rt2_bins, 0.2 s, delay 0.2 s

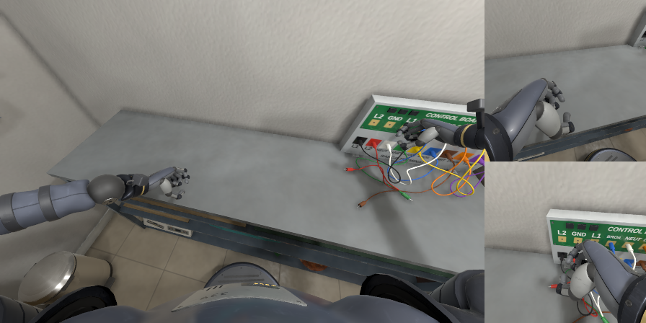R 502 -530 211, 24 51 -82, 90 -44 -1, 13, tips 17 27 106, 17 67 108, 7 44 74, -10 40 66, -21 39 59. L 412 182 90, -10 -57 -82, -98 18 0, 13, tips 17 -27 107, 17 -67 107, 7 -44 74, -10 -40 66, -22 -39 60. Base. Head -2 52. Camera 125 -3 597, 62 -2 -79, -3 -100 0

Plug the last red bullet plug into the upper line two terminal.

0 130 128 98 129 129 141 220 128 128 128 128 128 128 128 128 128 128 128 128 128 128 128 128 128 128 128 128 128 219 128 128 128 128 128 128 128 128 128 128 128 128 128 128 128 128 128 128 128 128
